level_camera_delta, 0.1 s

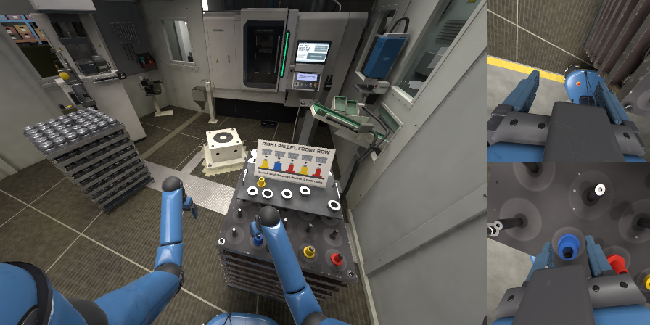R 69 740 344, -8 97 22, 93 0 36, 54. L -289 733 427, 0 100 0, 100 0 -7, 94. Base. Camera 911, 0 67 74, 100 0 0

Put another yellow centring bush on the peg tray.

R501467538498502499493 L500500501 B500500500
